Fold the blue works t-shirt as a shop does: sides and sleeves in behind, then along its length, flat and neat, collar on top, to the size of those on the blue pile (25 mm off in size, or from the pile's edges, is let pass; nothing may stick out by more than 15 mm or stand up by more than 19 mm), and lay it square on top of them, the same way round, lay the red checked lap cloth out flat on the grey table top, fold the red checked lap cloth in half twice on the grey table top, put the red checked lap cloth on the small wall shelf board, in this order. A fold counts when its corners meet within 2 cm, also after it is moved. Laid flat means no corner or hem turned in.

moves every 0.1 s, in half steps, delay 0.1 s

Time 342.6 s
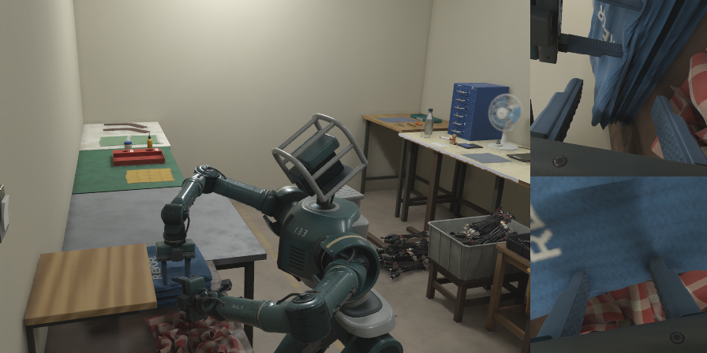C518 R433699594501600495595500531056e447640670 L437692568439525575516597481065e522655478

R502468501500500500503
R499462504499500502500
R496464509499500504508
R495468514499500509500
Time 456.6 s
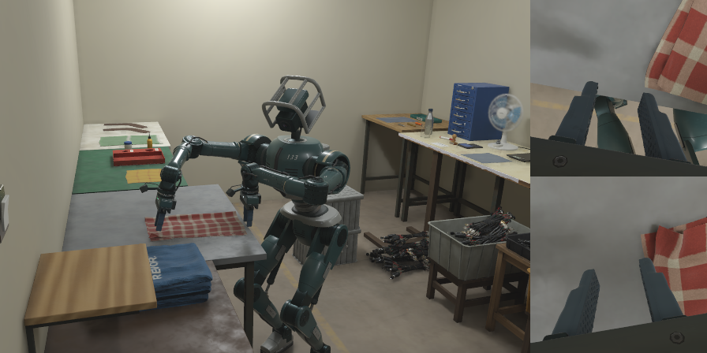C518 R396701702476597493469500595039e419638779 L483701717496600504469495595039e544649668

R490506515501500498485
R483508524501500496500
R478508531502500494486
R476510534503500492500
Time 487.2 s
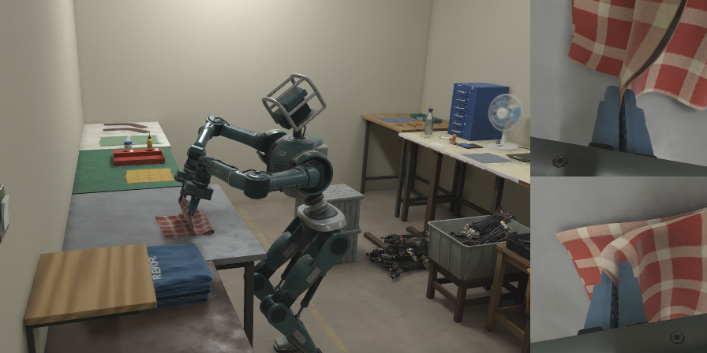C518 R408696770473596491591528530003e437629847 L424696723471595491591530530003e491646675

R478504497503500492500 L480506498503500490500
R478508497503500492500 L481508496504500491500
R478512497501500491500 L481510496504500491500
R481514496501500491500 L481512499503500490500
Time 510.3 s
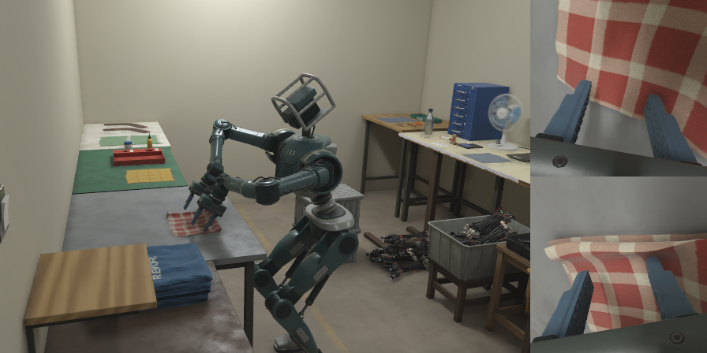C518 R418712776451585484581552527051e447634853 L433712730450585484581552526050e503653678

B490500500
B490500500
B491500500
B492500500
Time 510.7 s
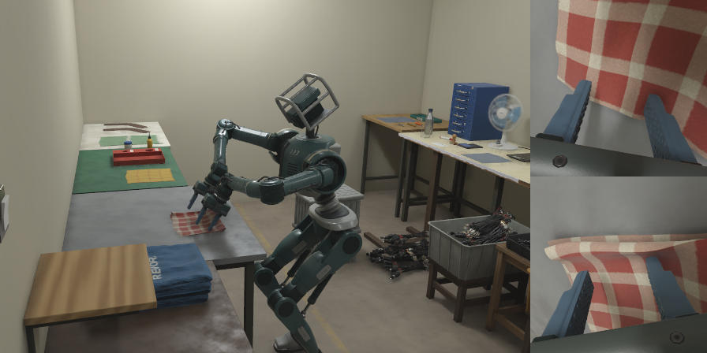C518 R422712777451585484581552527051e450634854 L437712731450585484581552526050e506653679

B493500500
B494500500
B495500500
B496500500
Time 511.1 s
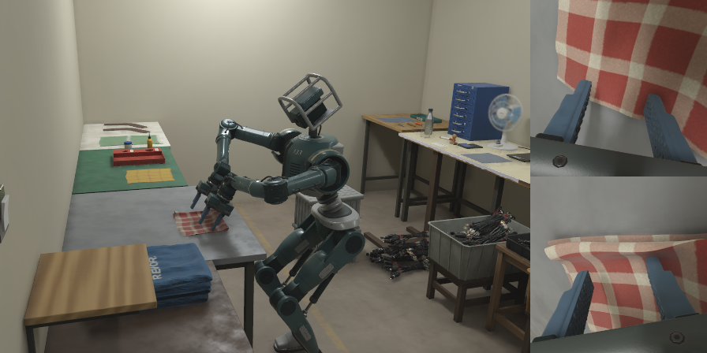C518 R425712778451585484581552527051e453634855 L440712732450585484581552526050e509653680

B497500500
hold
hold
B499500500
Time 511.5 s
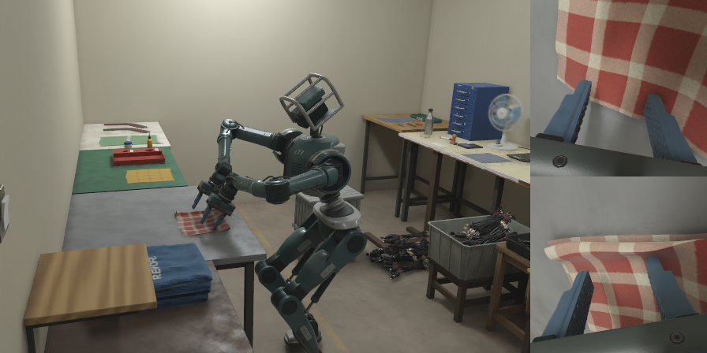C518 R426712779451585484581552527051e455634856 L441712733450585484581552526050e510653681

B498500500
B497500500
B496500500
B494500500
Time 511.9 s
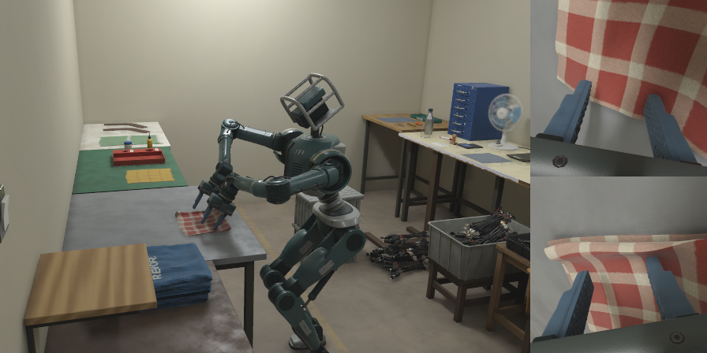C518 R427712779451586484581552527050e456634856 L442712733450585484581552526050e511653681

B493500500
B492500500
B492500500
B491500500
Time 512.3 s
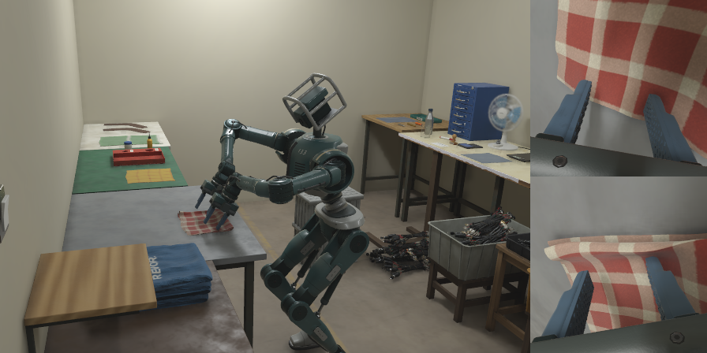C518 R430712780451585484581552527050e458634857 L445712734450585484581552526050e514653682

B491500500
B490500500
B490500500
B490500500
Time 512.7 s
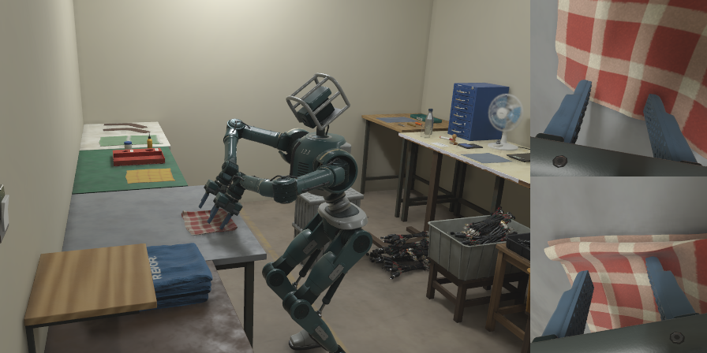C518 R434712781451585484581552527050e462634858 L449712735450585484581552526050e517653683

B489500500
B489500500
B490500500
B491500500
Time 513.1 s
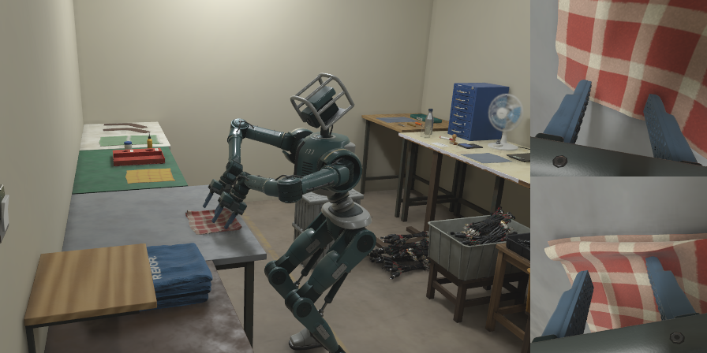C518 R439712783451585484581552527051e466634860 L453712737450585484581552526051e522653685

B491500500
B491500500
B492500500
B493500500
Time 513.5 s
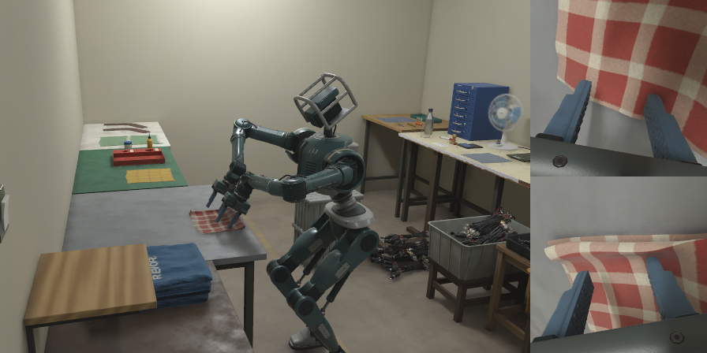C518 R442712784451585484581552527050e470634861 L457712738450585484581552526050e526653686

B494500500
B495500500
B496500500
hold
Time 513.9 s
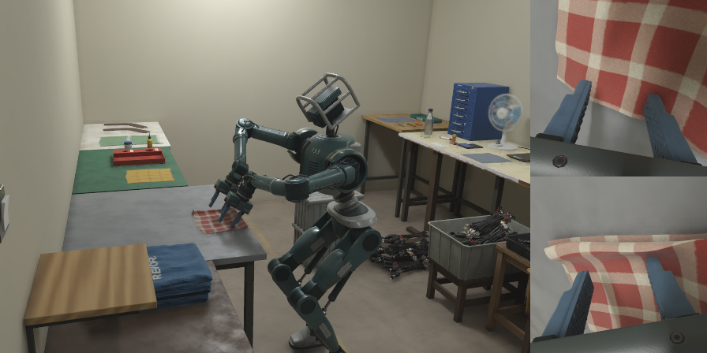C518 R445712785451585484581552527051e473634862 L459712739450585484581552526050e528653687

hold
B499500500
B497500500
B496500500
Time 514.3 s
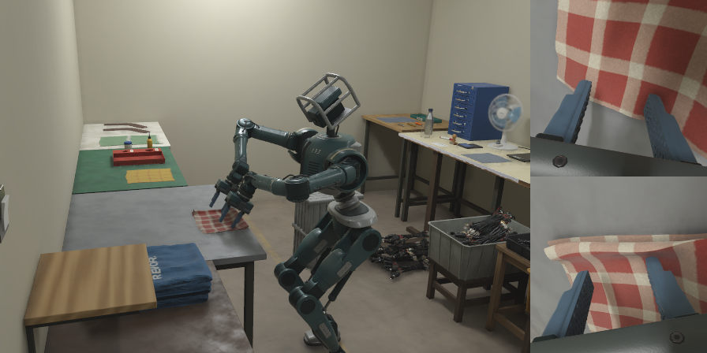C518 R445712785451586484581552527050e473634862 L460712739450585484581552526050e529653687

B494500500
B492500500
B491500500
B491500500
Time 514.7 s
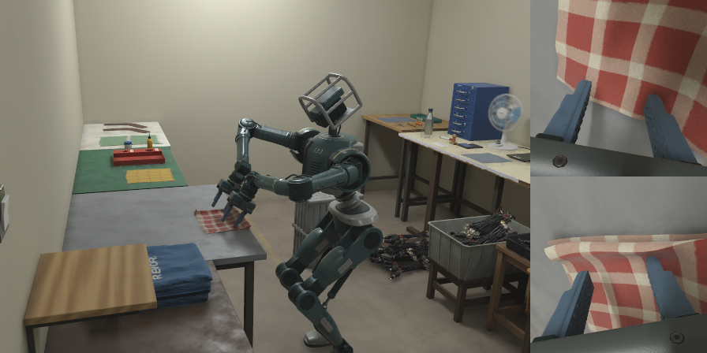C518 R448712786451585484581552527051e476634863 L463712740450585484581552526051e531653688

B490500500
B491500500
B492500500
B493500500
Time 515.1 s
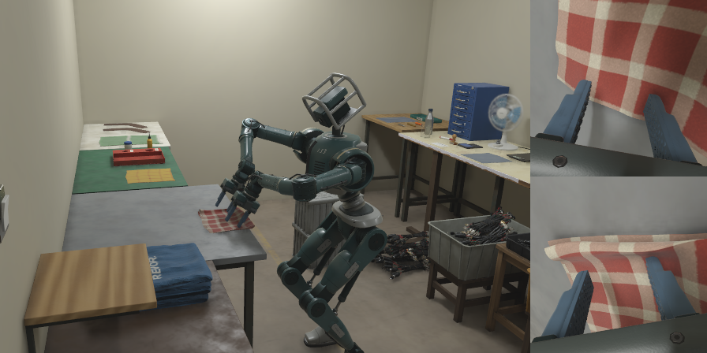C518 R452712787451585484581552527050e481634864 L467712741450585484581552526050e536653689

B495500500
B497500500
hold
hold
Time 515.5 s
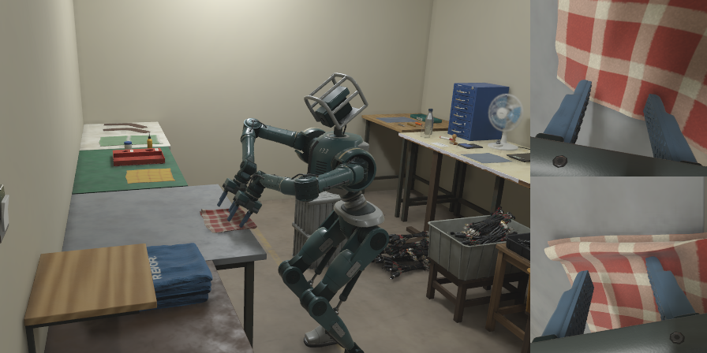C518 R453712788451585484581552527050e482634865 L468712742450585484581552526050e537653690

R500500500 L500500500
hold
hold
hold
R504502501 L500502500
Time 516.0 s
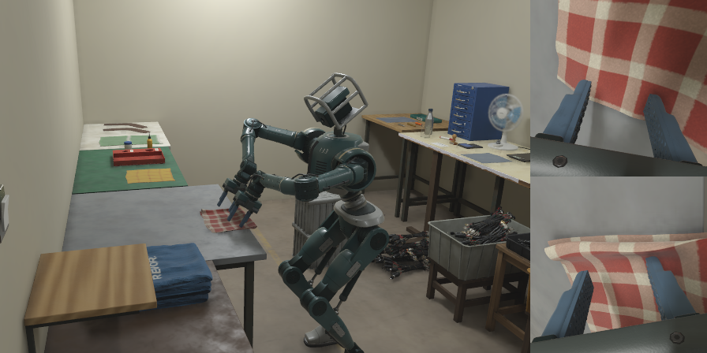C518 R454712788451586484581552527051e482634865 L468712742451585484581552526051e537653690

R509500504 L502500501499500502500
R509490504499500504500 L506492502498500503500
R508478503498500506500 L508480503498500506500
R506470502498500506500 L506474502498500506500
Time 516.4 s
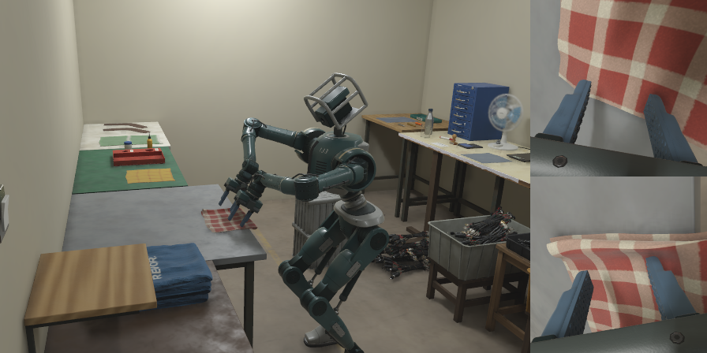C518 R455710788449585483580553526051e482633865 L469710742449585483581553526051e537653690

R506470502498500506500 L508474503498500506500
R518480506496500509500 L521482508497500510500
R535492510496500512504 L535490513497500515504
R540496513496500512500 L542494513496500517500
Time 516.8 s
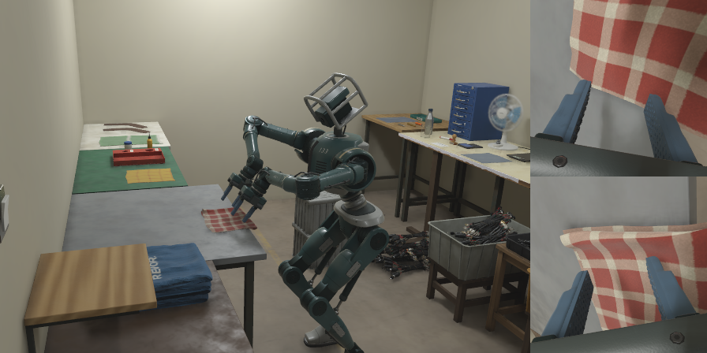C518 R458705789444581481577559525051e483631868 L473706743443580482577559524052e539651688

R540498513496500512503 L542496513496500517500
R541498515496500512500e501496498 L541496515495500514500
R541498515496500512500 L541494515495500514505
R541496512496500512500 L544494514496500517500e494502508
